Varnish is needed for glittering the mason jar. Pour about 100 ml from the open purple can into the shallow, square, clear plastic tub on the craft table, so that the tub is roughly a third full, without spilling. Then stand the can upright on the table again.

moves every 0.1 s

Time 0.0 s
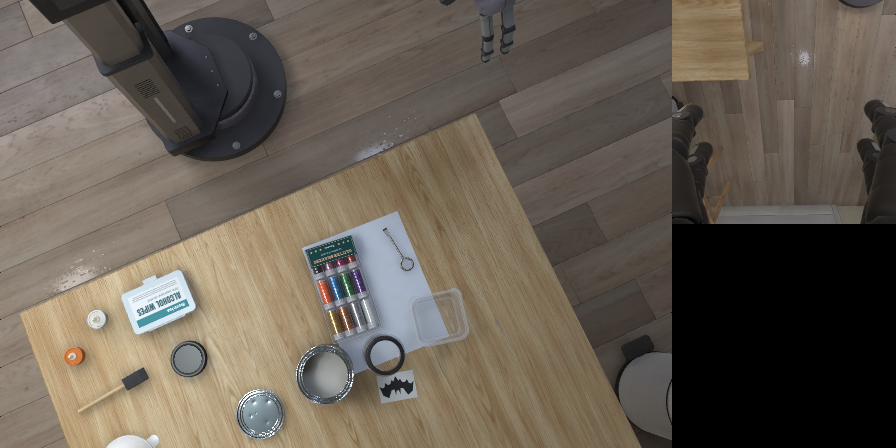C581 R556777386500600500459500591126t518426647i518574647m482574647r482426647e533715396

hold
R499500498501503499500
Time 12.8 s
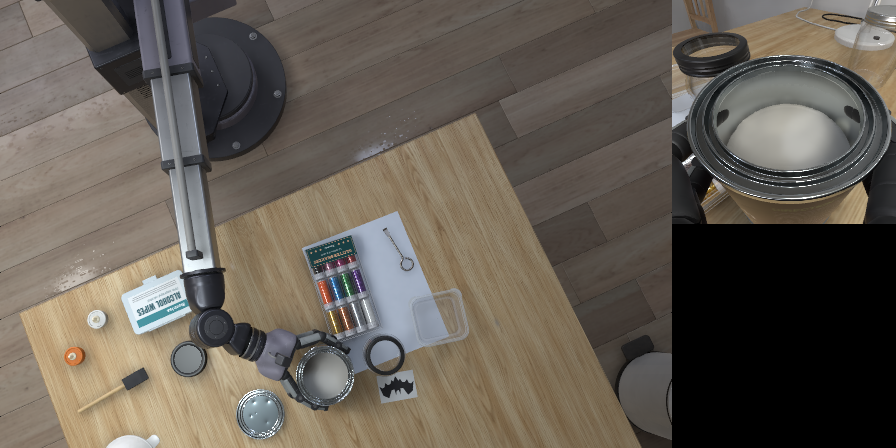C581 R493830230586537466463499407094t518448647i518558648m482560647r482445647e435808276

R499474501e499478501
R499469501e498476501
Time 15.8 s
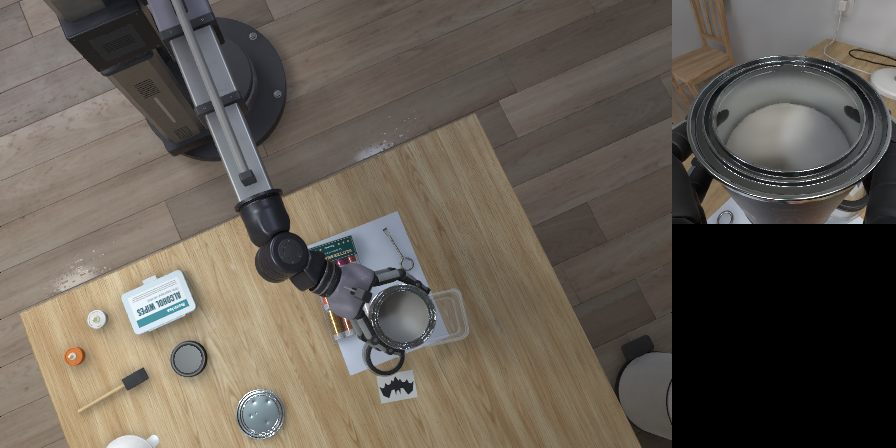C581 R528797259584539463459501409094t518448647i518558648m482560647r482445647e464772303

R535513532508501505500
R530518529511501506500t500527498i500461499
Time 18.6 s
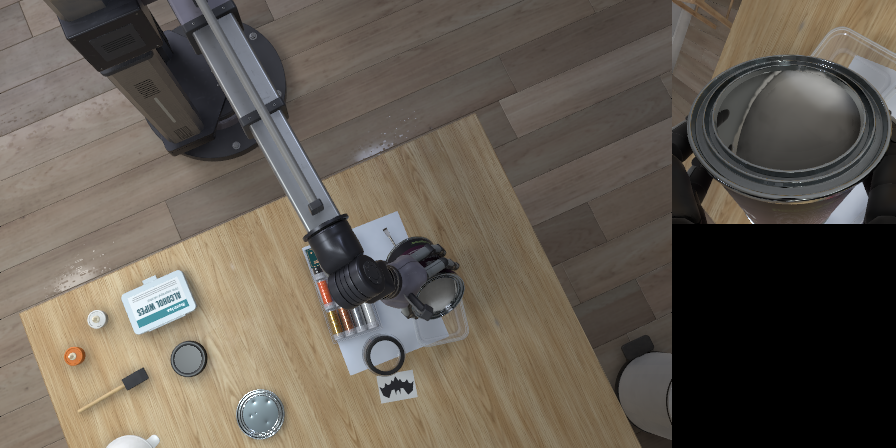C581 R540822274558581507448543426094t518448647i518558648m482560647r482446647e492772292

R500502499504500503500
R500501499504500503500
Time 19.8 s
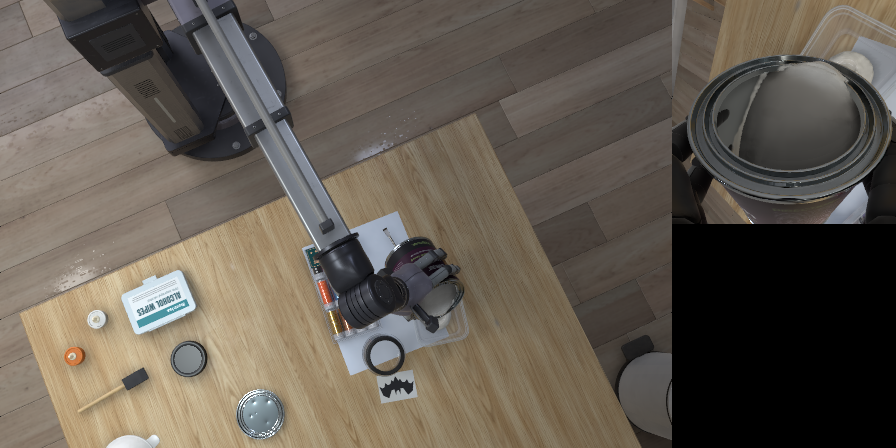C581 R541824273552584517445548432094t518448647i518558648m482560647r482446647e496772284

R500500500502500502500
R499500500502500502500
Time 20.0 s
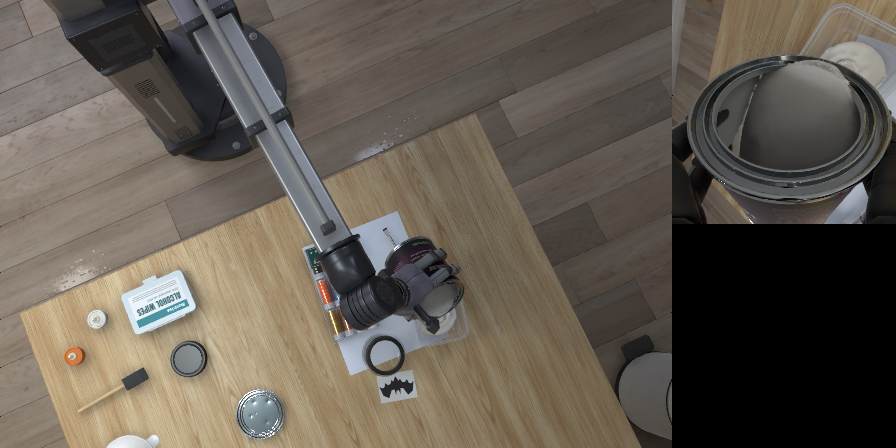C581 R541824273551584519444549433094t518448647i518558648m482560647r482446647e497772284

R500500500503500501500
R500500500502500501500
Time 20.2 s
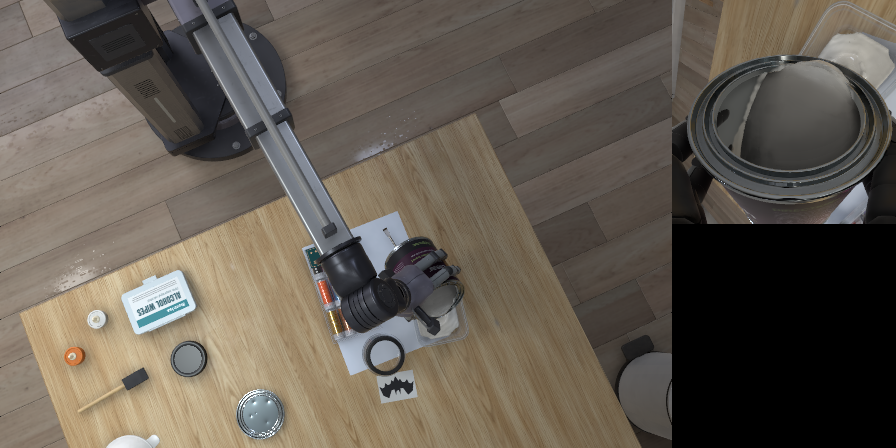C581 R541824273551584520444550434094t518448647i518558648m482560647r482446647e497772283

R500500500502500501500
hold
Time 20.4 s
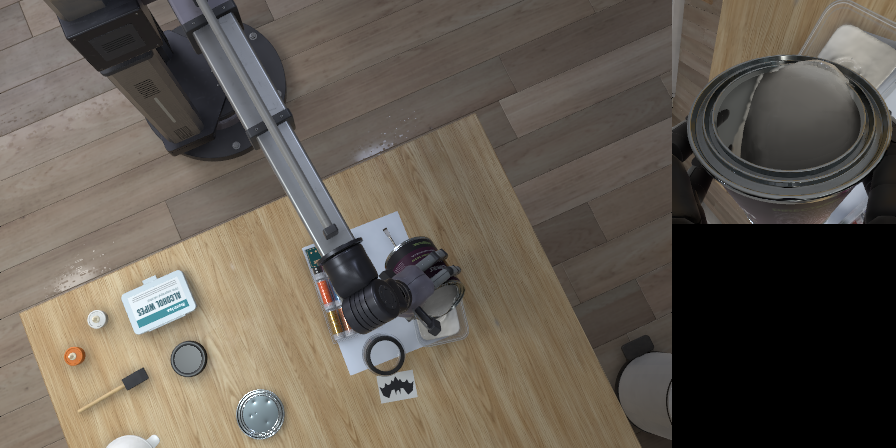C581 R541824273550584521444550434094t518448647i518558648m482560647r482446647e498772282

hold
hold
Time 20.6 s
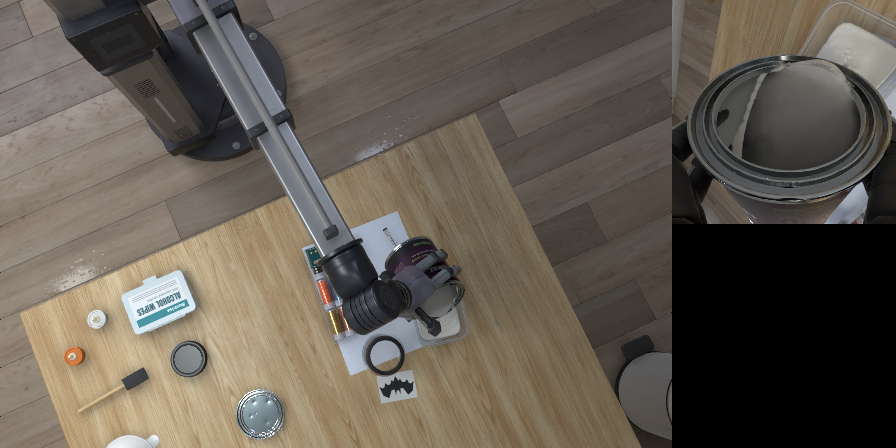C581 R541824273550584521443550434094t518448647i518558648m482560647r482446647e498772282

hold
Ri499461499m499453496r499548493
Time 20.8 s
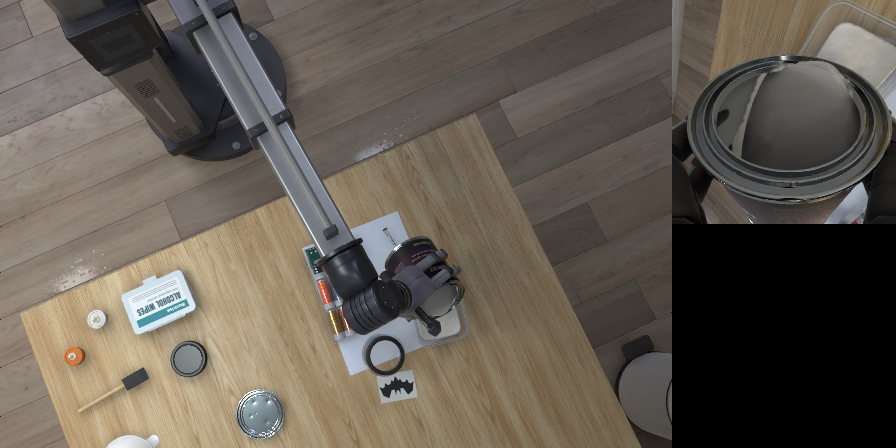C581 R541824273550584521443550434094t518448647i518558648m482560647r482446647e498772282

hold
hold
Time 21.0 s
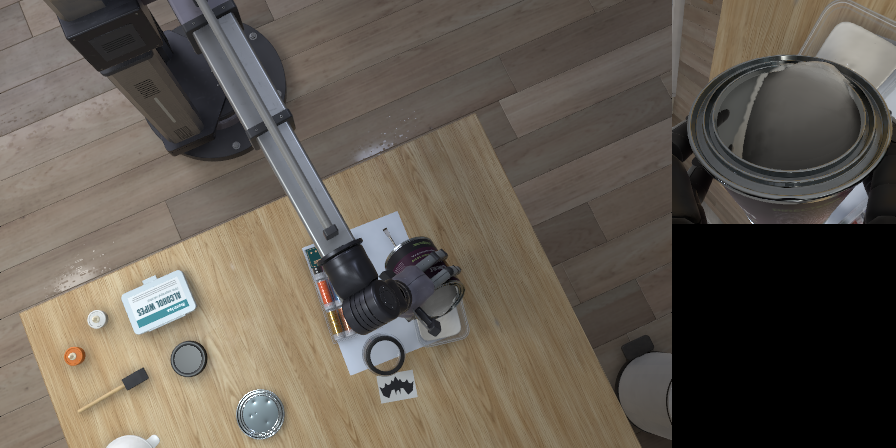C581 R541824273550584521443550434094t518448647i518558648m482560647r482446647e498772282

hold
hold
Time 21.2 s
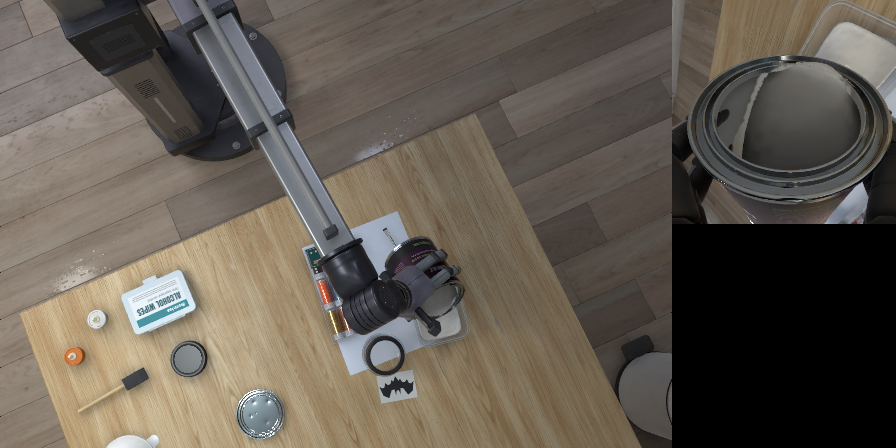C581 R541824273550584521443550434094t518448647i518558648m482560647r482446647e498772282

hold
hold
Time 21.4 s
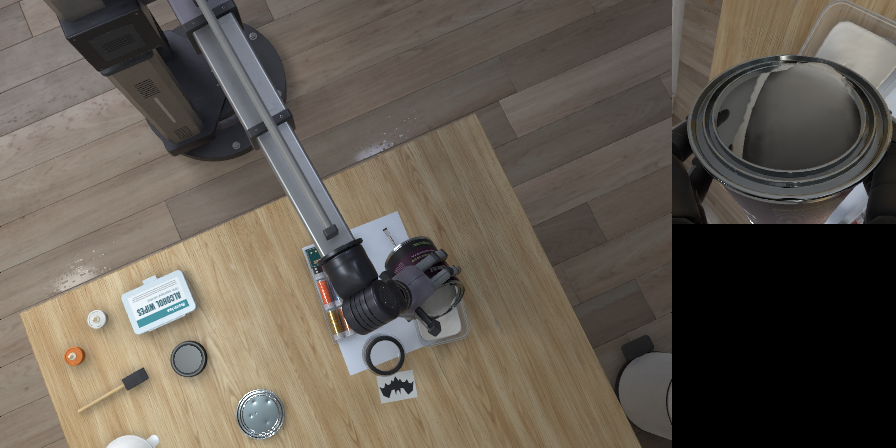C581 R541824273550584521443550434094t518448647i518558648m482560647r482446647e498772282

hold
hold
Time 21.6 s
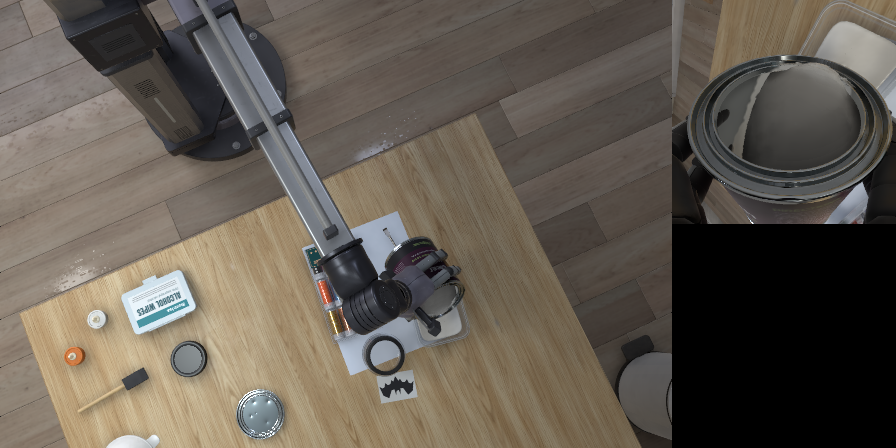C581 R541824273550584521443550434094t518448647i518558648m482560647r482446647e498772282

R499500500499500499500
R499500500497500499500
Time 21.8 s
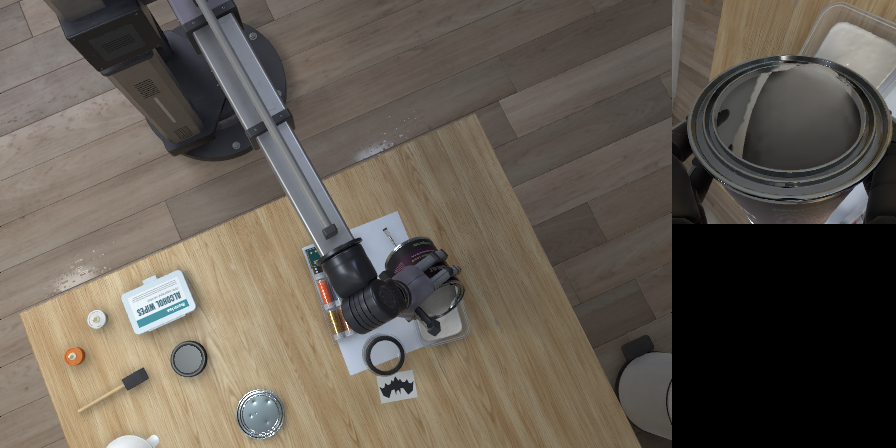C581 R541824273551584520444550434094t518448647i518558648m482560647r482446647e498772282

R498499502495500498500
R499497502494500497500
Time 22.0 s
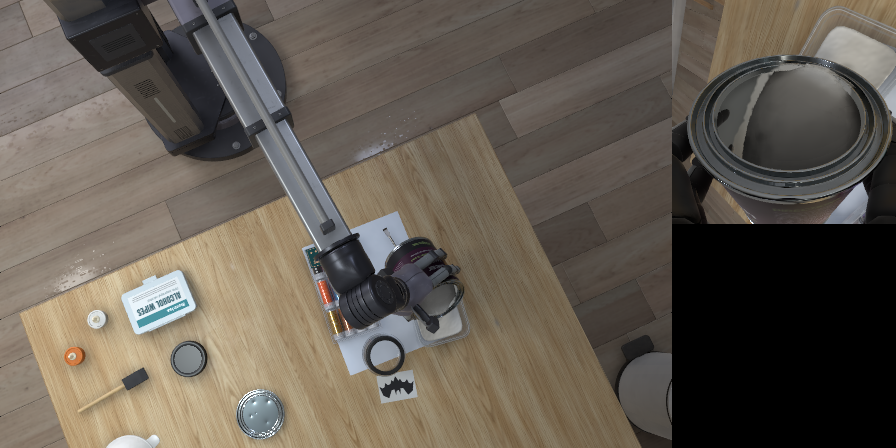C581 R541824273552584517445548432094t518448647i518558648m482560647r482446647e497772284

R498496503491500495500
R498495502489500494500
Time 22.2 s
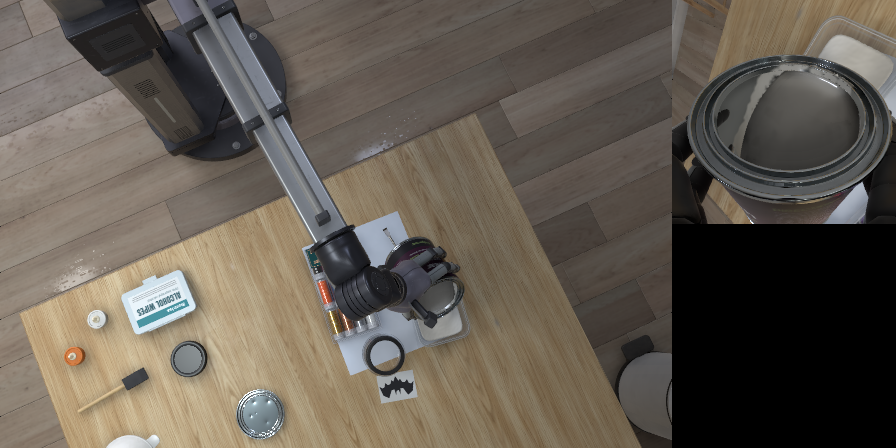C581 R540823274555583511447545428094t518448647i518558648m482560647r482446647e495772288

R498494503487500493500
R499492502486500492500
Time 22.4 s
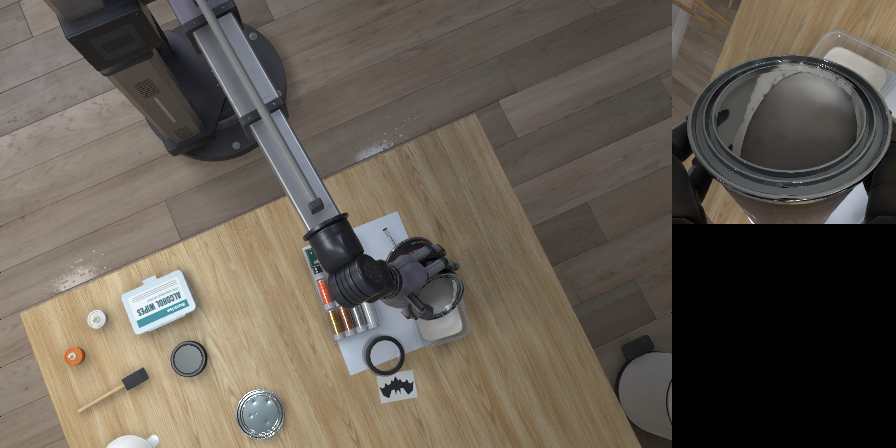C581 R540821274560580503449541424094t518448647i518558648m482560647r482446647e492772292

R499490502486500492500
R499488501486500492500
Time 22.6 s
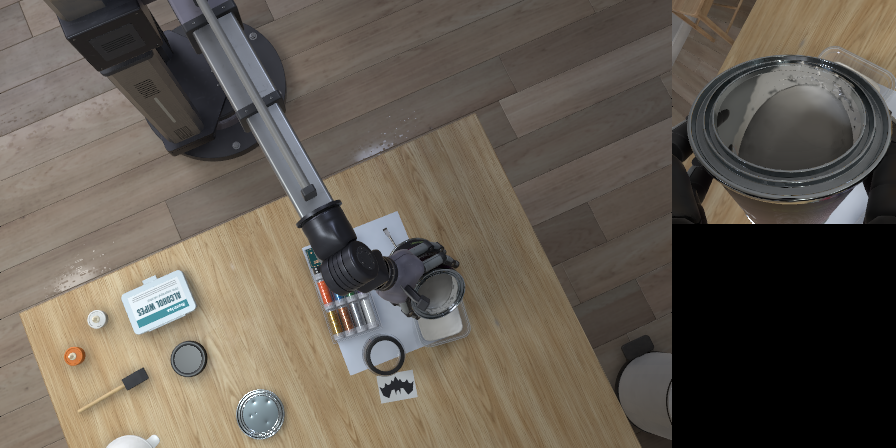C581 R540820274563577497451537421094t518448647i518558648m482560647r482446647e489772298

R499486501485500491500
R499485501485500491500
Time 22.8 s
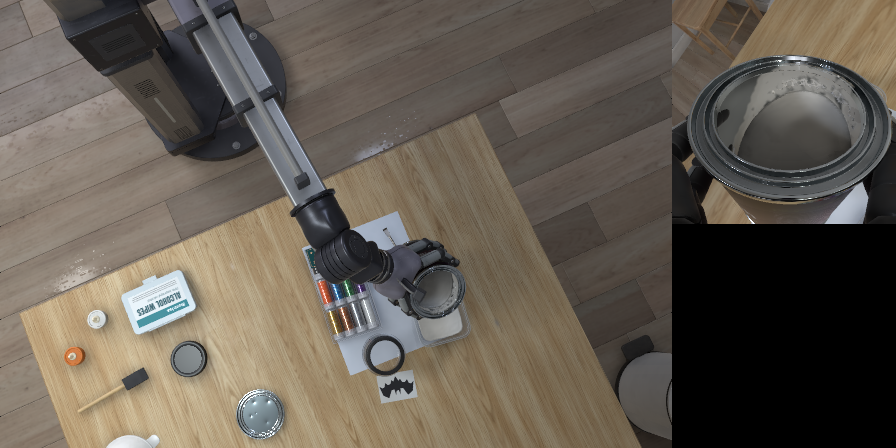C581 R541816274569571487454530416094t518448647i518558648m482560647r482446647e487772302

R500483500485500491500
R501482499485500492500
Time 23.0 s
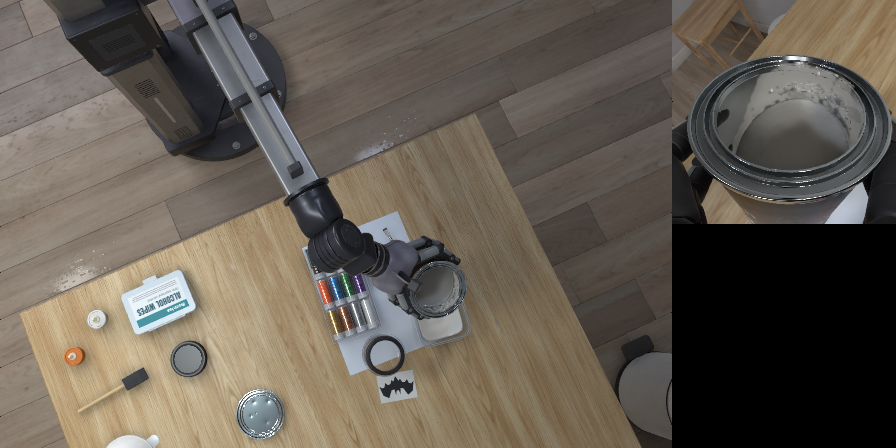C581 R541812273573565479455523414094t518448647i518558648m482560647r482446647e484772307

R501480498485500492500
R500479497486500492500
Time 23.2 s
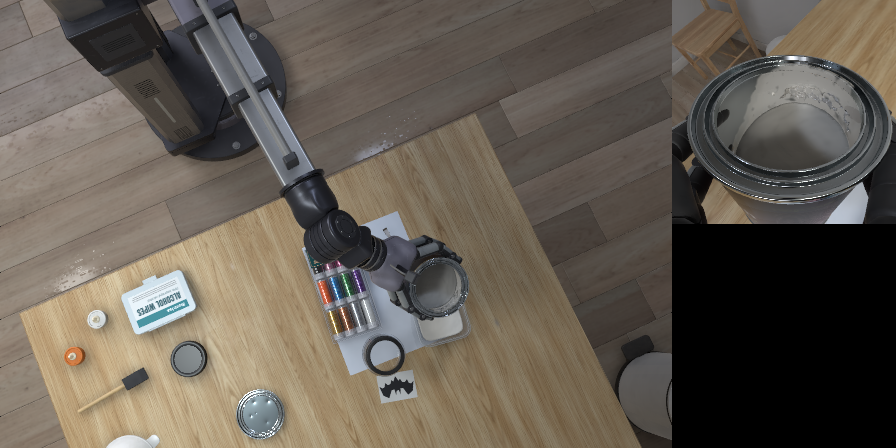C581 R541808273577558473457516411094t518448647i518558648m482560647r482446647e482772310

R496478493486500492500
R490477489486500492500i499462499m499453496r499548492
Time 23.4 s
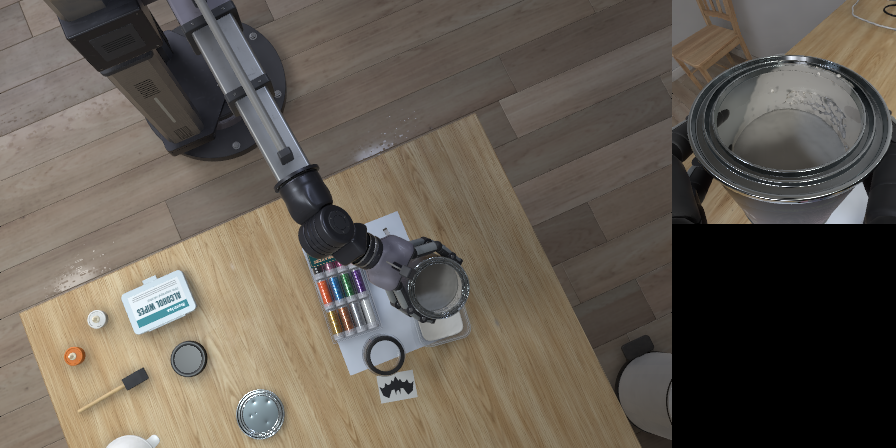C581 R540803271580550467457510410094t518448647i518558648m482560647r482446647e480772312

R480478480487499493500
R470481472489499494500
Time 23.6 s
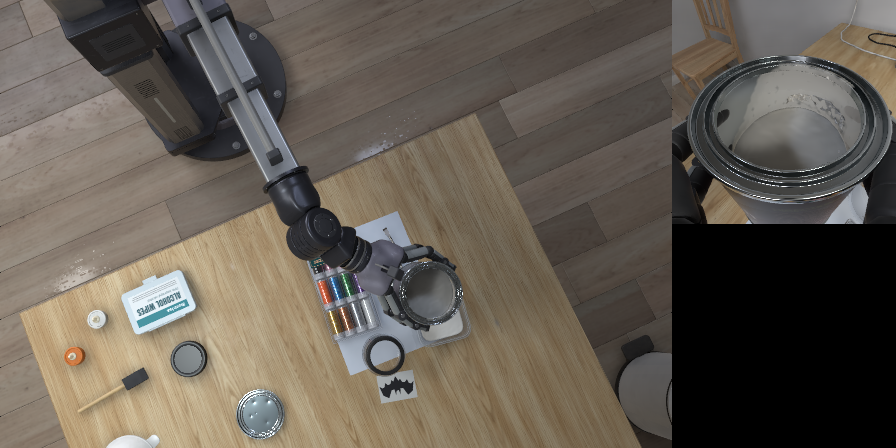C581 R536799266583543464458503409094t518448647i518558648m482560647r482446647e475772312

R463486467492499496500
R460491467496499497500
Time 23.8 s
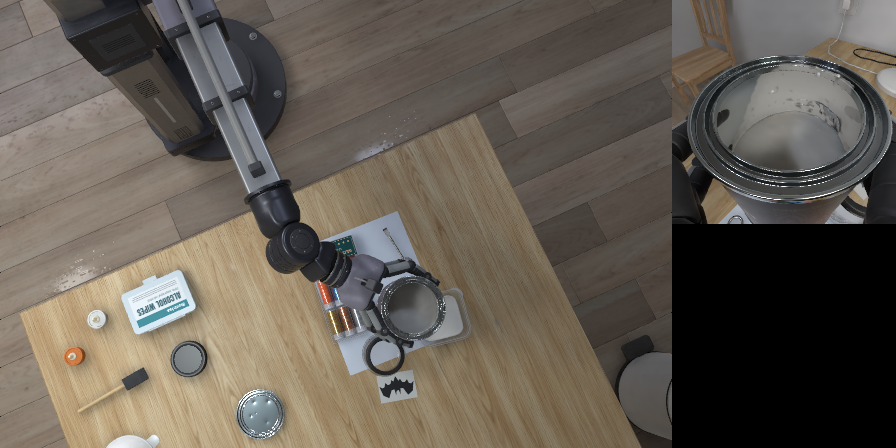C581 R528796259584539462459500409094t518448647i518558648m482560647r482446647e468772307

R460496468498498499500
R458499467
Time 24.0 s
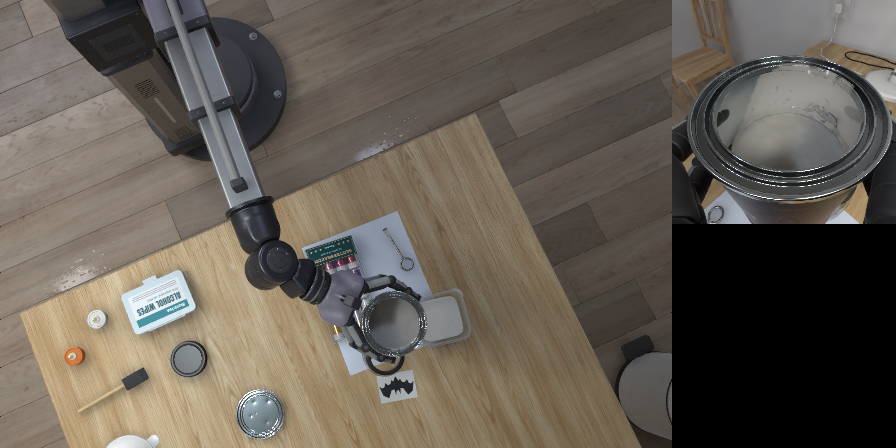C581 R520796252585538463460499408094t518448647i518558648m482560647r482446647e461772300

R458500467500499500500
R458500467
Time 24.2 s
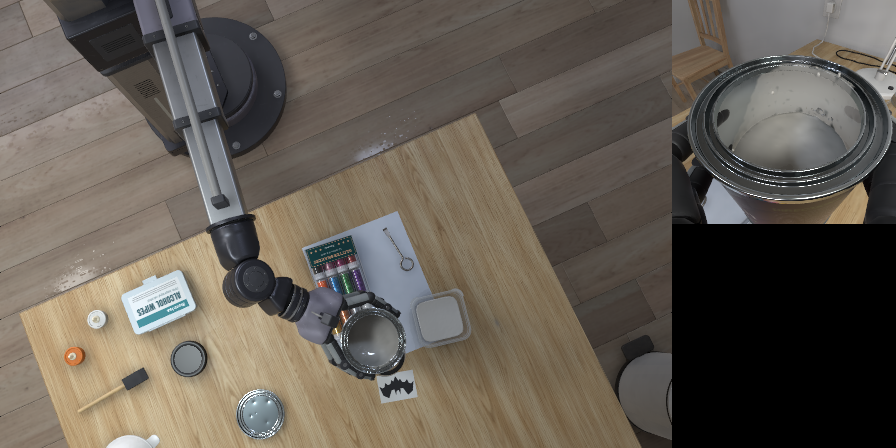C581 R511796245585538464461500408094t518448647i518558648m482560647r482446647e453772293

R460500469500499500500
R463500471
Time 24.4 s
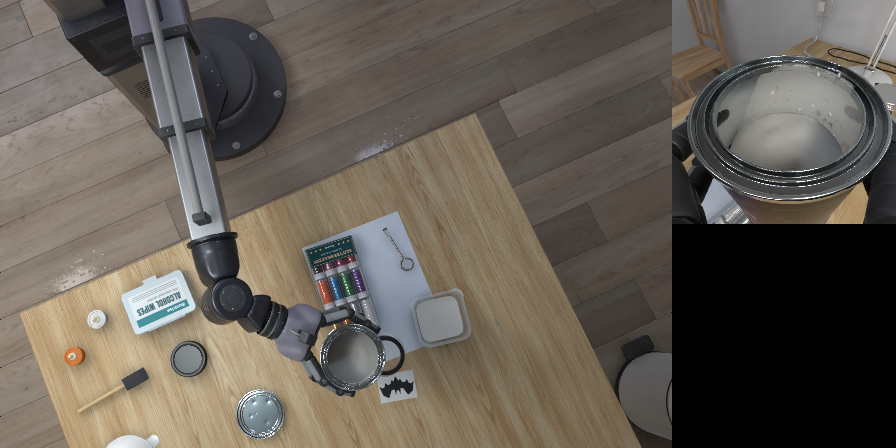C581 R503796239586538465462500408094t518448647i518558648m482560647r482446647e446772287

R469500476500499500500
R474500480500499500500
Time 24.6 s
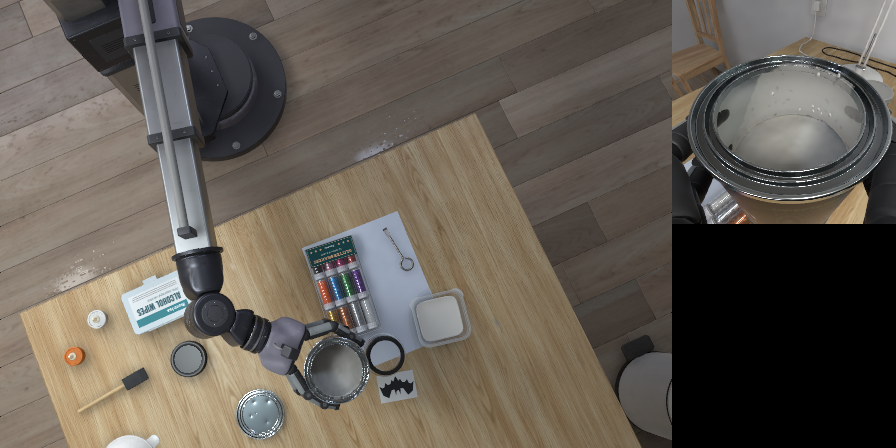C581 R497796234586538465462500407094t518448647i518558648m482560647r482446647e440772281

R481500486
R488500491
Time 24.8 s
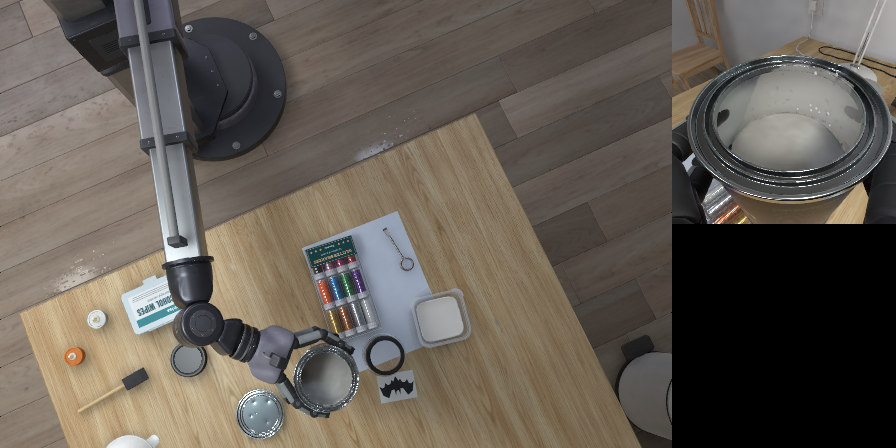C581 R493796231586538466463500407094t518448647i518558648m482560647r482446647e436772278

R494500496
Ri499462499m499453496r499548493
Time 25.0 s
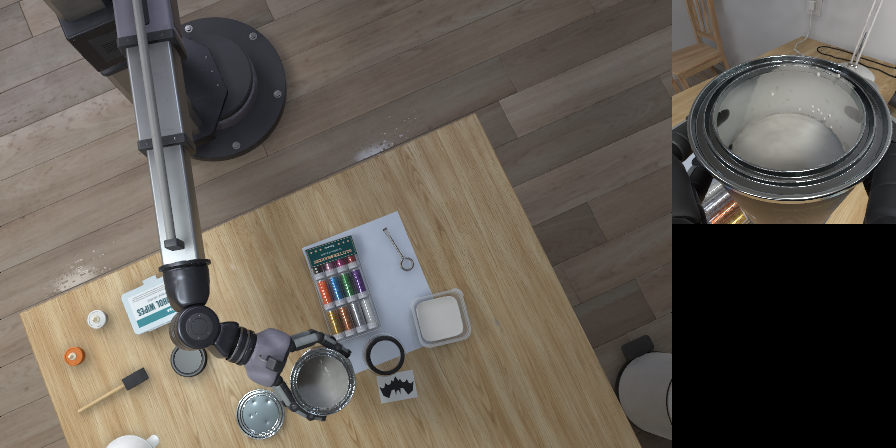C581 R492796230586538465463500407094t518448647i518558648m482560647r482446647e435772276

R499500500i499462499m499453496r499548493
Ri499462499m499453496r499548492
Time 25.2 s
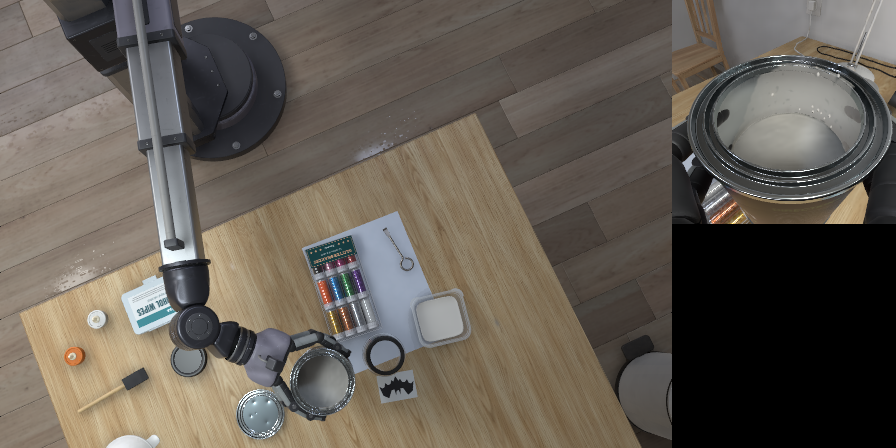C581 R492796230586538465463500407094t518448647i518558648m482560647r482446647e435772276

Ri499462499m499453496r499548492
Rt501527498i499462499m499453496r499548492
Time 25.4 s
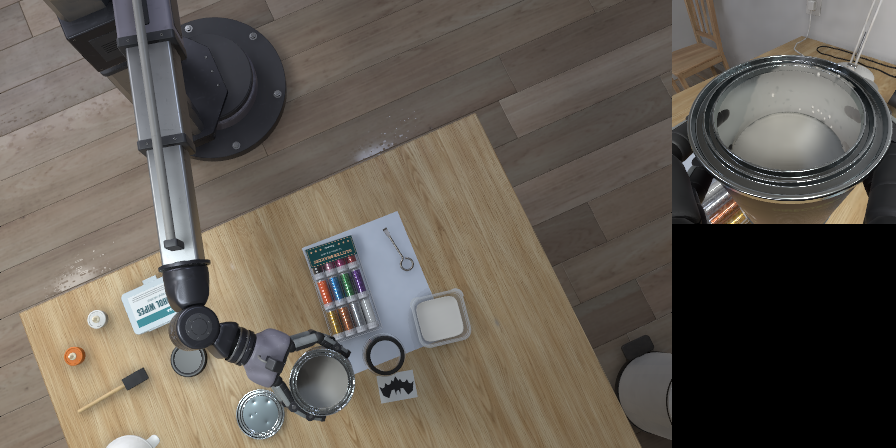C581 R492796230586538465463500407094t518448647i518558648m482560647r482446647e435772276

Ri499462499m499453496r499548493
R500500501i499462499m499453496r499548493
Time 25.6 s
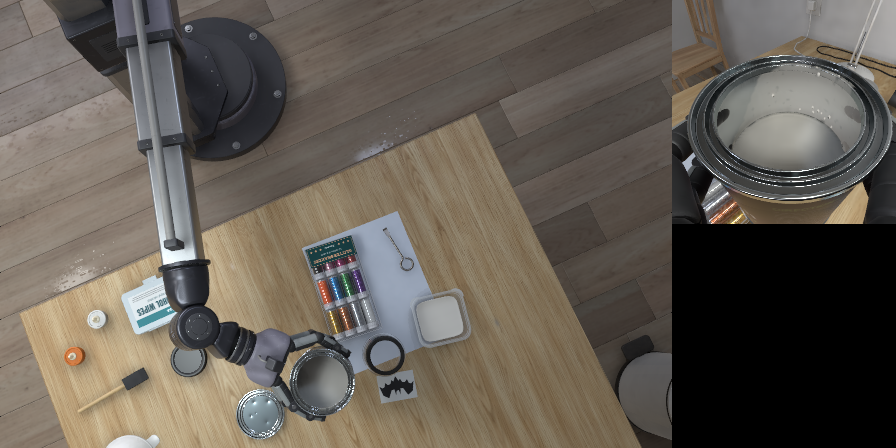C581 R492796230586538465463500407094t519448647i518558648m482560647r482446647e435772276

Ri499462499m499453496r499548492
Ri499462499m499453496r499548492
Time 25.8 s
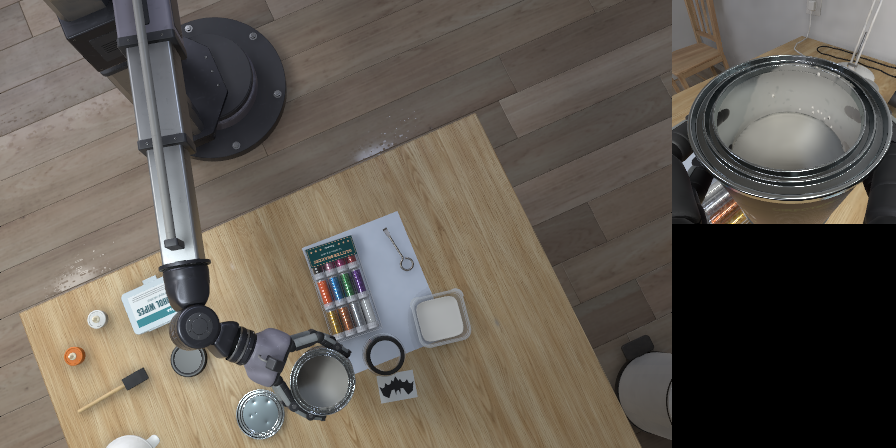C581 R492796230586538465463500407094t519448647i518558648m482560647r482446647e435772276

Ri499462499m499453496r499548492
Ri499462499m499453496r499548492
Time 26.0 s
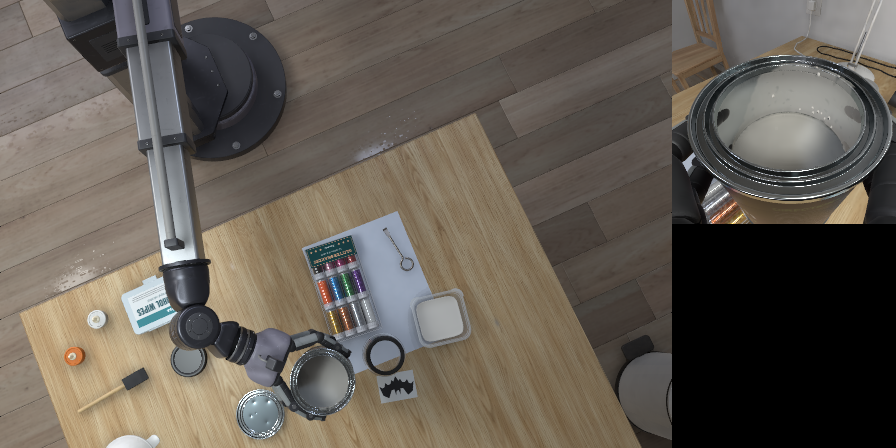C581 R492796230586538465463500407094t519448647i518558648m482560647r482446647e435772276

R500501501
R500506501e499507500
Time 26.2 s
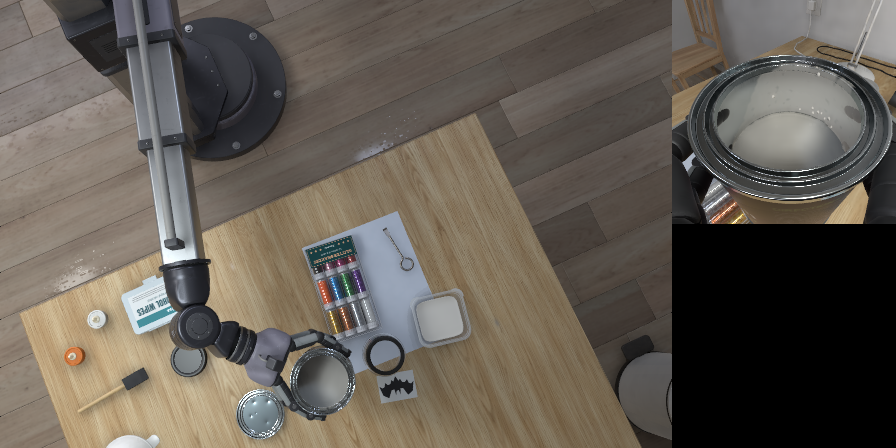C581 R493796231586538465463500407094t519448647i518558648m482560647r482446647e435772277

R500512500e499514499
R499519500e500518499
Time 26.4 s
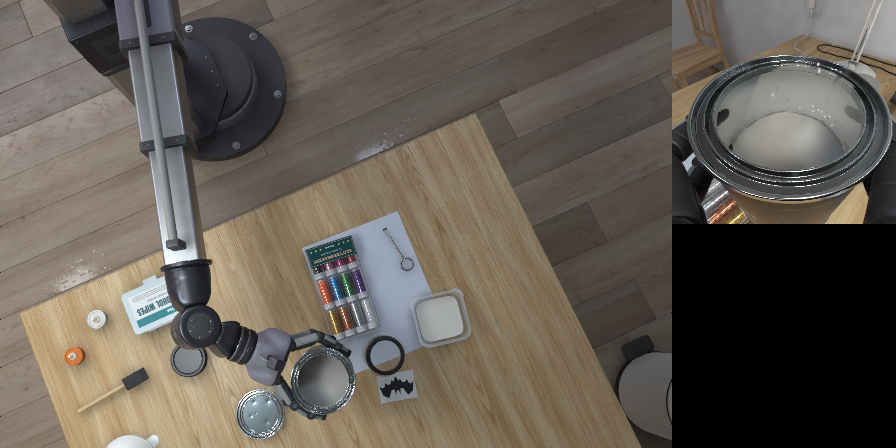C581 R493799230586538465463500407094t519448647i518558648m482560647r482446647e435775277

R499525500e500522499
R499528501e501523499
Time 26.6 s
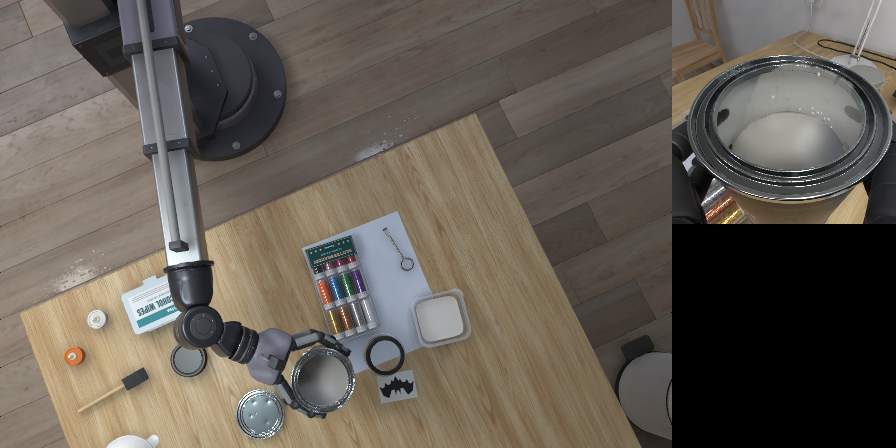C581 R492804230586538465463500407094t519448647i518558648m482560647r482446647e435779277

R500528500e501523499
R500527500e501523499
